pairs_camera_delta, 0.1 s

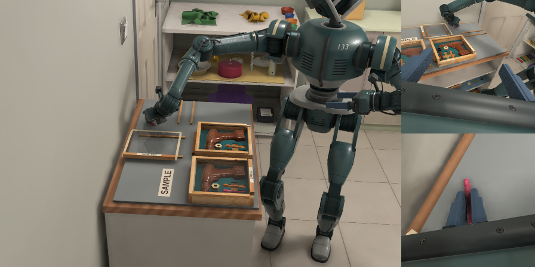R -210 -60 2056, -43 26 87, 83 -26 49, 10. L 459 -114 1683, -84 -6 54, 53 -33 78, 110. Base. Camera 1032, 3 -86 -51

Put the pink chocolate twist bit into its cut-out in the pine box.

R: position x=+6 y=-17 z=-13 rotation rx=+0.1 ry=-2.1 rz=-1.3 grip=-3 | L: position x=+0 y=+0 z=+0 | base forward=+0 left=+0 turn_left=+0.0
